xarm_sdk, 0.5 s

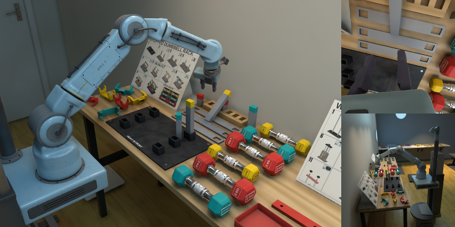R 725 -64 183, 28 17 -95, 40 -92 -5, 40. Base. Camera -183 -962 745, 53 70 -47, 79 -61 -2
arm.set_servo_cartesian([724.9, -63.9, 183.2, -177.1, -18.9, 22.7])
arm.set_gripper_position(477)
base.move(0.0, 0.0, 0.0)

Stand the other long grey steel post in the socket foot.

arm.set_servo_cartesian([785.2, -47.1, 147.0, -179.4, -21.7, 1.8])
